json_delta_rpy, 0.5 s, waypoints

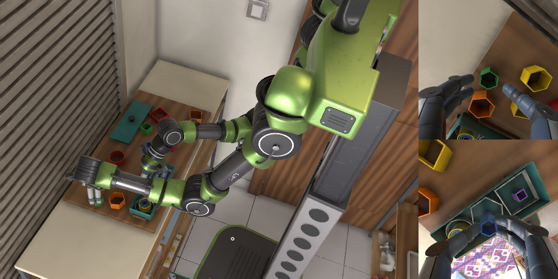R 447 162 932, 0 -3 -100, -38 -93 3, 20, tips 0 -19 145, 12 18 146, -12 19 146. L 596 300 921, -1 1 -100, 58 -81 -2, 45, tips 0 32 145, 12 -30 147, -12 -30 147. Base. Camera 6 901 2162, 22 -62 -75, -89 -44 11

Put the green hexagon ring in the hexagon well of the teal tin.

{"right": {"position": {"x": 1.6, "y": 0.5, "z": -23.1}, "rotation": {"roll": -0.7, "pitch": 1.0, "yaw": 0.6}, "grip": 0.05, "thumb": {"thumb_x": 0.0, "thumb_y": 7.7, "thumb_z": -2.8}, "index": {"index_x": 0.0, "index_y": -5.2, "index_z": -1.7}, "middle": {"middle_x": 0.0, "middle_y": -6.6, "middle_z": -2.0}}, "left": {"position": {"x": 0.2, "y": -0.4, "z": -25.3}, "rotation": {"roll": 0.0, "pitch": -0.1, "yaw": 0.0}, "grip": 0.28, "thumb": {"thumb_x": 0.0, "thumb_y": -5.0, "thumb_z": 0.0}, "index": {"index_x": 0.0, "index_y": 5.0, "index_z": 0.0}, "middle": {"middle_x": 0.0, "middle_y": 5.0, "middle_z": 0.0}}}
